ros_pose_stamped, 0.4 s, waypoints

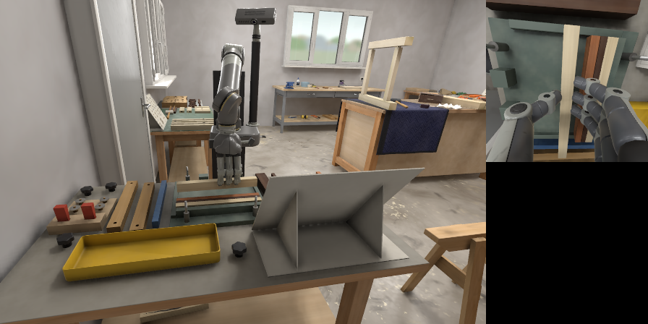R 688 -5 940, 5 1 -100, 99 15 5, 16, tips 0 -21 175, 30 19 178, 0 18 177, -30 18 178. Base. Camera 1546 -4 1353, -93 6 -37, 5 100 3
pose: {position: {x: 0.6882, y: -0.0055, z: 0.9402}, orientation: {x: 0.650, y: 0.759, z: 0.020, w: 0.016}}
gripper: {position: 0.0160}
thumb: {thumb_x: 0.0000, thumb_y: -0.0208, thumb_z: 0.1752}
index: {index_x: 0.0303, index_y: 0.0186, index_z: 0.1780}
middle: {middle_x: 0.0000, middle_y: 0.0184, middle_z: 0.1772}
ring: {ring_x: -0.0303, ring_y: 0.0179, ring_z: 0.1778}
base: {forward: 0.0000, left: 0.0000, turn_left: 0.000}

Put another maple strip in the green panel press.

pose: {position: {x: 0.6901, y: -0.0076, z: 0.9242}, orientation: {x: 0.651, y: 0.759, z: 0.019, w: 0.017}}
gripper: {position: 0.0018}
thumb: {thumb_x: 0.0000, thumb_y: 0.0031, thumb_z: 0.1643}
index: {index_x: 0.0303, index_y: 0.0034, index_z: 0.1722}
middle: {middle_x: 0.0000, middle_y: 0.0061, middle_z: 0.1723}
ring: {ring_x: -0.0303, ring_y: 0.0044, ring_z: 0.1727}
base: {forward: -0.0005, left: 0.0000, turn_left: 0.000}
